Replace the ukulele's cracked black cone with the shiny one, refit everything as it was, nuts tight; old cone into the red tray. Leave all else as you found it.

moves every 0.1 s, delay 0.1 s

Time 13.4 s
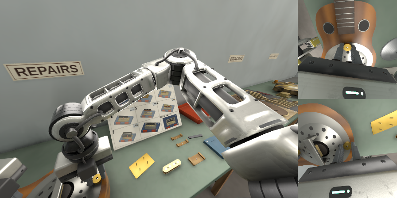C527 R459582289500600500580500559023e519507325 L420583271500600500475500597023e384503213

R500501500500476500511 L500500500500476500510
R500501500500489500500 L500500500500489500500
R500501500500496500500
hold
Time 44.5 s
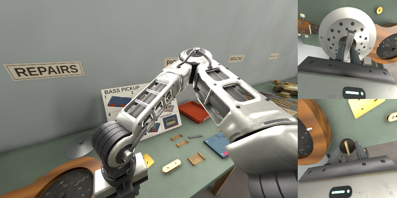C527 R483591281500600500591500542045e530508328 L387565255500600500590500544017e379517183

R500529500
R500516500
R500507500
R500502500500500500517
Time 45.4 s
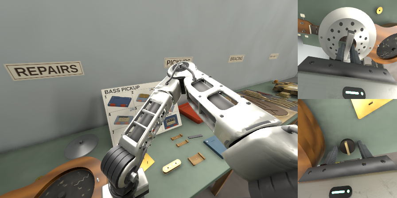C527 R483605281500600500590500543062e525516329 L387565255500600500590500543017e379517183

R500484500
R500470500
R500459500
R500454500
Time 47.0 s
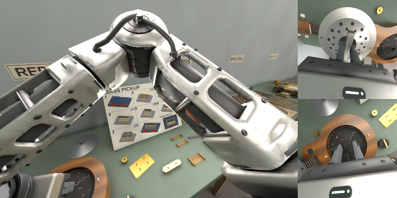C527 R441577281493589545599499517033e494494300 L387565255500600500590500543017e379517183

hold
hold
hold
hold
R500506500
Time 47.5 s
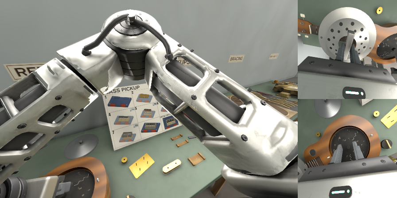C527 R439577281493588547599500516033e492495297 L387565255500600500590500543017e379517183

R501512501
R501514500
R500513500
R500508501
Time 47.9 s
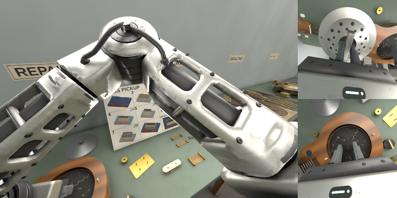C527 R440582281493588547599500516033e491497297 L387565255500600500590500543017e379517183

R500503501
R500501500
R500501500500500500479
hold
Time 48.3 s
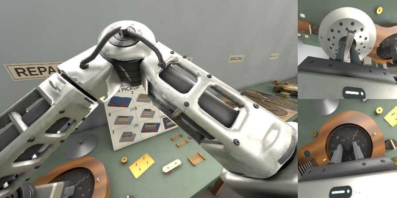C527 R439583282493588547599500516032e490498297 L387565255500600500590500543017e379517183

hold
R500500500500500500495
R500499500
R500494500
R501487500
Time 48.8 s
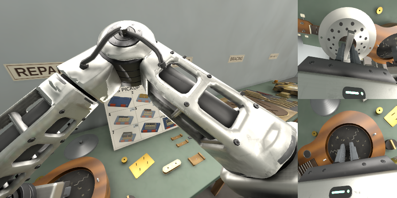C527 R439583282493588547599500516015e490498297 L387565255500600500590500543017e379517183

R502477500
R504471502500501500500
R515478510500502500500
R527488519500503500500
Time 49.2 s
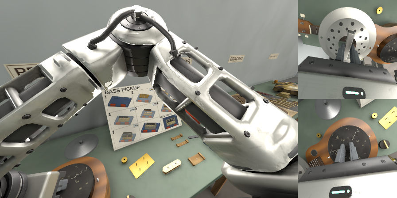C527 R441573283493588547599500515015e494494298 L387565255500600500590500543017e379517183

R538496525500505500500e532487519
R544500528500505500500e537488521
R546501529500505500500e540492522
R546501530500506499500e541495521
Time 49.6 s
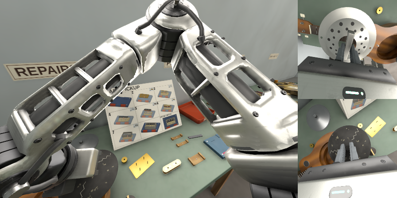C527 R458571294495588547600501509015e508488307 L387565255500600500590500543017e379517183

R546501530500506499500e544497519
R546500530500505500500e548498517
R546500530500505500500e551501514
R546501530500506499500e553504511
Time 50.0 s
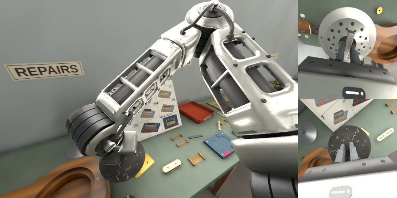C527 R479572307499588547600501501015e528487316 L387566255500600500590500543017e379517183

R546501530500506499500e555508508
R545500530501505500500e559513506
R545500530501505500500e564528507
R546501529500505499500e567543506
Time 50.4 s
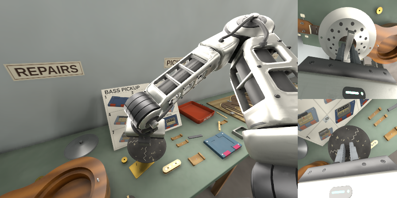C527 R499572321502588547600501493015e553490320 L387565255500600500590500543017e379517183

R546501530500506499500e567550499
R546500531501506500500e562547487
R546500530501506500500e556548479
R546500530501505499500e548545474
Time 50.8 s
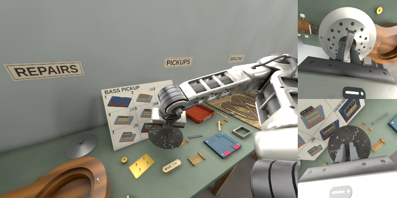C527 R519573334506588546599501485015e583511319 L387566255500600500590500543017e379517183

R547501531500505499500
R546501531500506499500
R546500531501506499500
R547500531501505499500
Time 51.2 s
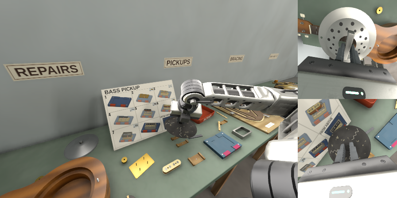C527 R539573347511588545597500477015e602529306 L387565255500600500590500543017e379517183

R547500531500505500500
R545500530500506500500
R540500529501505500500
R535500528501504499500
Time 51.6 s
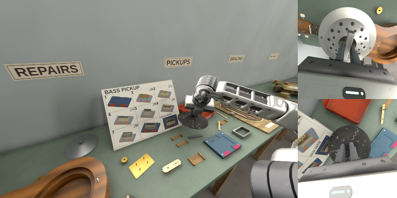C527 R559573360514589544595500469015e609540296 L387565255500600500590500543017e379517183

R528499527501504499500
R522499529500504500500
R519500538500504500500
R519500546501505500500
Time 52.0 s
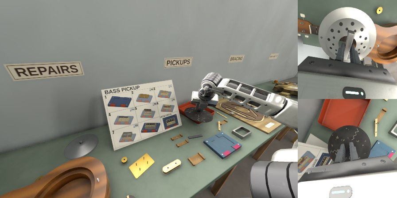C527 R571573373517589543593500464015e609539295 L387565255500600500590500543017e379517183

R518500550501505500500
R517500552501505500500
R517500552501505500500
R516502550501505500500
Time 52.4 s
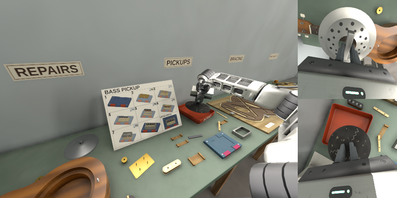C527 R579574395520588542590500456015e602530306 L387565255500600500590500543017e379517183

R513511542500504500500
R509519532500503500500
R505522518501502500500
R501519507
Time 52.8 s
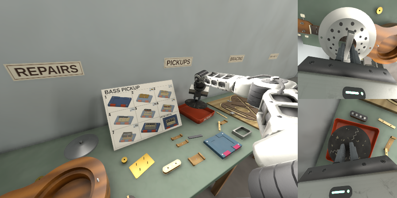C527 R585580412523589541587500451015e589525318 L387566255500600500590500543017e379517183

R499512501
hold
hold
R500500500
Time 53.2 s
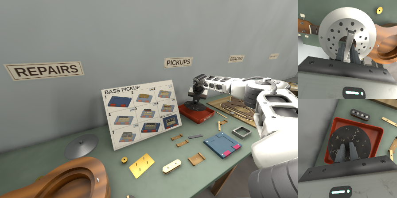C527 R585584413523588541587500451015e587527320 L387565255500600500590500543017e379517183

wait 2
R503506497
R506514495
R506525497
R502532499
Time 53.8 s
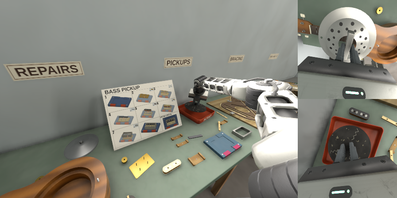C527 R586587412523588541587501451015e588528319 L387566255500600500590500543017e379517183

R500527500
R500516500
R500507500
R500502500500500500518
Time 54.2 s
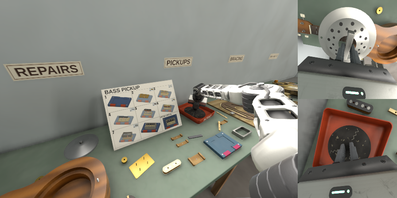C527 R586598411523588541587501451015e587531320 L387565255500600500590500543017e379517183

hold
hold
hold
R500499500
R500492500
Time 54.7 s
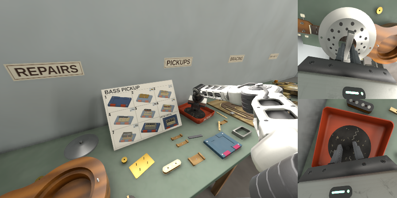C527 R586598411523588541587500451033e586531320 L387565255500600500590500543017e379517183

R500482499
R497471492500499500500
R493465484500497500500
R488475469500494500500
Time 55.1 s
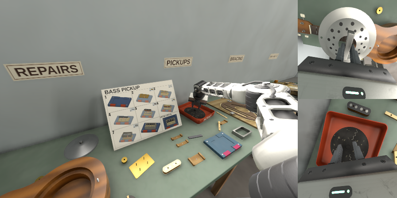C527 R586591410522588541588501452033e589529318 L387566255500600500590500543017e379517183

R482489457500492500500
R479496451500491500500
R479499449499491500500
R479500452499491500500
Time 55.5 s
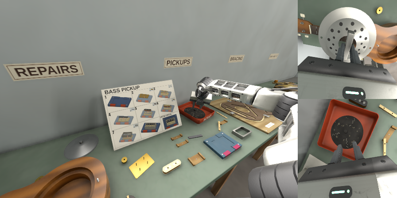C527 R579583393518588544592501462033e603532305 L387565255500600500590500543017e379517183

R480500456499492500500
R482501463499493500500e510513480
R483501471499494500500
R482500476499495500500
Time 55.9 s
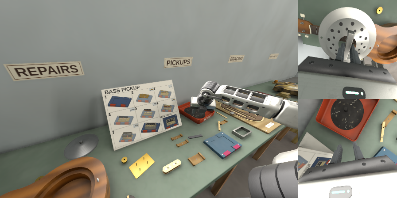C527 R570583374513588546596500473033e610538294 L387565255500600500590500543017e379517183

R479500479499495500500
R477500481500495500500
R474500483500495500500
R465500481499493500500
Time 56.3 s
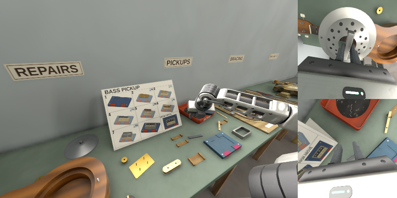C527 R561582364509588547598500481033e611539292 L387565255500600500590500543017e379517183

R455499479499491500500
R450498478500491500500
R449499477500491501500
R449499477500491501500
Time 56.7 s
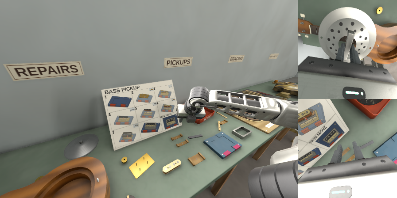C527 R543582355504588547600499493033e606535300 L387565255500600500590500543017e379517183

R449499477499490500500e471480533
R449498477499490500500
R449498477500491500500
R449499476500491500500
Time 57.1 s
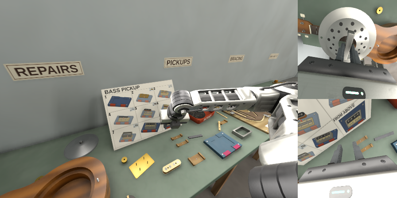C527 R520581345497588547600500507033e594526314 L387565255500600500590500543017e379517183

R449498477500490501500
R449498477500490501500e449484523
R449499477500490500500e444483519
R448499477500490500500
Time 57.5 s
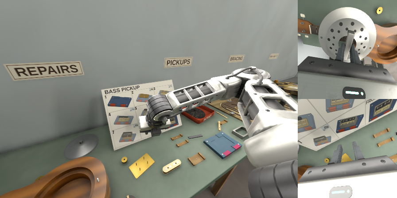C527 R498581334490588546598500521033e572518327 L387565255500600500590500543017e379517183

R448498477499490500500
R449498476499491501500
R450498477500491501500
R453499479500491500500
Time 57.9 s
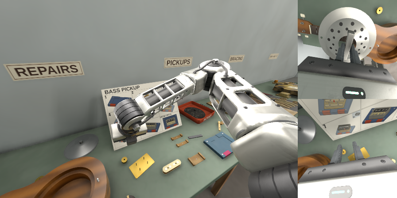C527 R475580324484588544594500535033e546514331 L387565255500600500590500543017e379517183

R458499482500492500500e459496494
R464498487500493501500
R468498492500494501500
R470499497500495500500 L500499500
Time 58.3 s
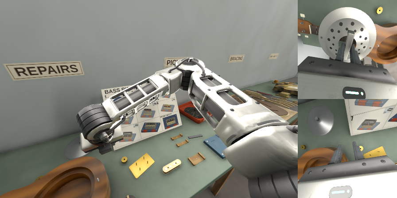C527 R456579316479588542589500546033e528513329 L387565255500600500590500543017e379517183

R471499500500495500500
R471499503500494501500
R471499507500494501500
R472499510500495500500
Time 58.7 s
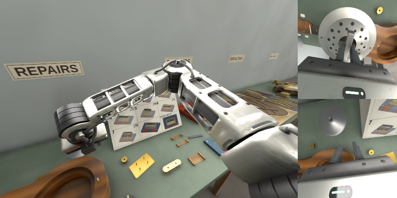C527 R443579316475588540585500553033e518514327 L387565255500600500590500543017e379517183

R473499514500495500500
R467499522500493501500
R461499530500492501500
R458499533500491500500
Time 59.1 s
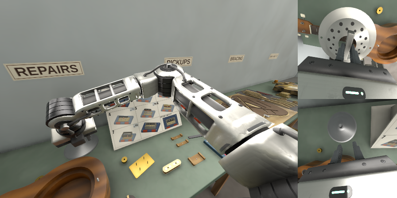C527 R429578322472588537580500561033e512517325 L386565255500600500590500543017e379517183

R460502532501491500500
R470515524501493501500
R482527515500496501500
R492528507
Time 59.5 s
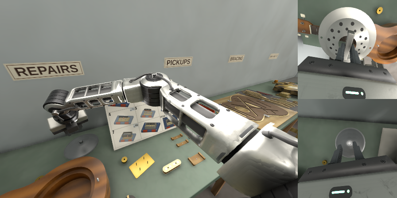C527 R413581335467588534572500570033e502524320 L387565255500600500590500543017e379517183

R498522502501499500500
R500512500
hold
hold
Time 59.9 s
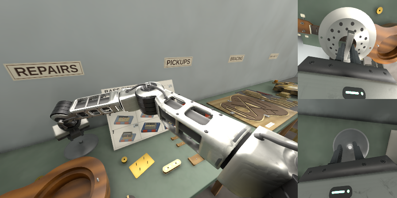C527 R410590337467588533570499571033e500529319 L386565255500600500590500543017e379517183

hold
hold
R503505501
R504510502
R504514501
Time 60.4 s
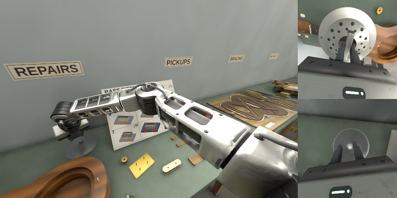C527 R411591337467588533570500571033e500530320 L386565255500600500590500543017e379517183

R502515501
R501513501
R500510500
R500506500
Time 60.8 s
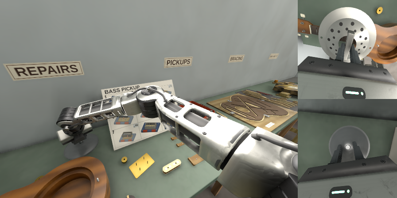C527 R412597338467588533570500571033e500533320 L386565255500600500590500543017e379517183

R500503500
hold
hold
R500500500500500500479
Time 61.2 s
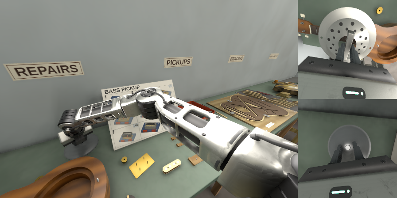C527 R412599338467588533570500571033e500534320 L386565255500600500590500543017e379517183

hold
hold
hold
R501499500
R501492500500500500495
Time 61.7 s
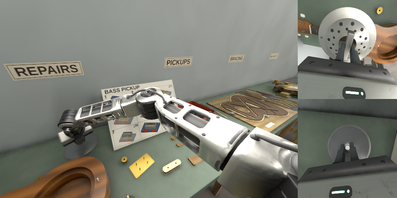C527 R412599338467588533570500571015e500534320 L386565255500600500590500543017e379517183

R500483500
R500471500
R500461500
R500456499
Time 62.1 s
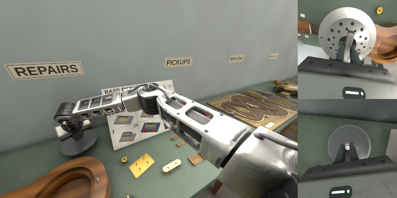C527 R412590338467588534570500571015e501530320 L386565255500600500590500543017e379517183

R501456496
R506465487500502500500
R512476476500503500500
R517488465500504500500
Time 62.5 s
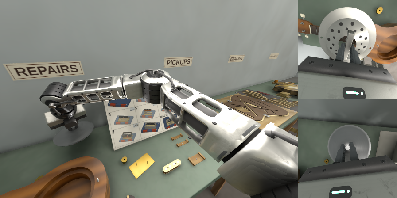C527 R414573333467588534572500570015e503520320 L386565255500600500590500543017e379517183

R521496457499506500500
R522501454499506500500
R522501454500506499500
R522501454500506499500
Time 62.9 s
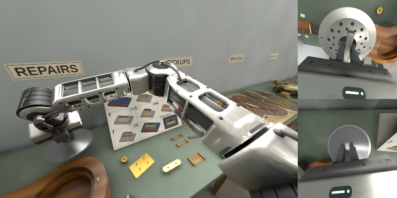C527 R423571315469588536577500564015e506514321 L386565255500600500590500543017e379517183

R521500454500505500500
R521501454500505500500e491488490
R521501454499506500500
R520501458499506499500
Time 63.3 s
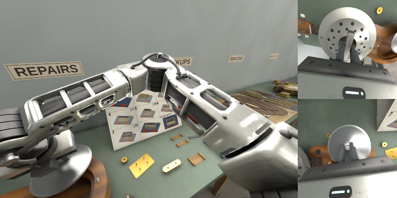C527 R433571294473588539582500557015e504509317 L386565255500600500590500543017e379517183

R517503465500504499500
R511508477500502500500
R505511489
R501508497
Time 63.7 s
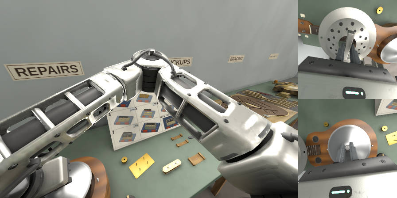C527 R439573282475588540585500553015e498507313 L387565255500600500590500543017e379517183

R500503500
R500500500500501500500
R500500500
R500500500500500500500
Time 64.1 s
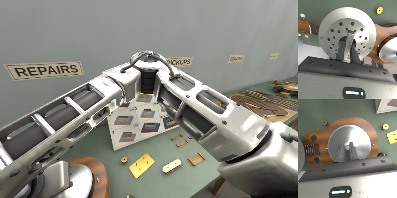C527 R439575281475588540585500552015e498508312 L386565255500600500590500543017e379517183

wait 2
R500501500
R499503501
R500506501
R500509500
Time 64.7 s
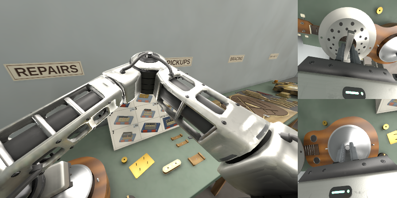C527 R439576281475588540585500552015e498509312 L386565255500600500590500543017e379517183

R500512499
R500513500
R500512500
R500511500
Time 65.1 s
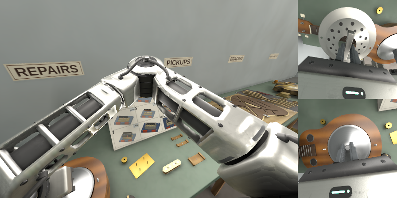C527 R439580281475588540585500552015e496511312 L386565255500600500590500543017e379517183

R500506500
R500503500
hold
hold
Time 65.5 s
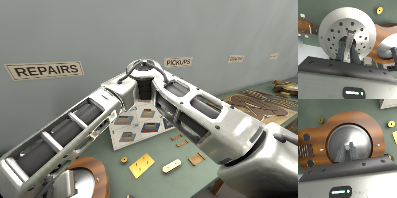C527 R439583281475588540585500552015e496513312 L386565255500600500590500543017e379517183

R501501500500500500518
hold
R500501500
hold
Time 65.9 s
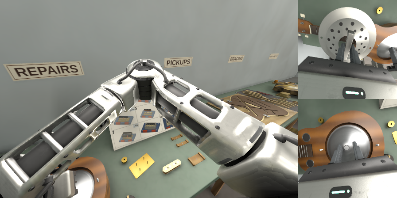C527 R439583281475588540585500552033e496513312 L386565255500600500590500543017e379517183

R500496500
R500489500
R505483500499500499503
R513482500496501498500
R526487500493502496508
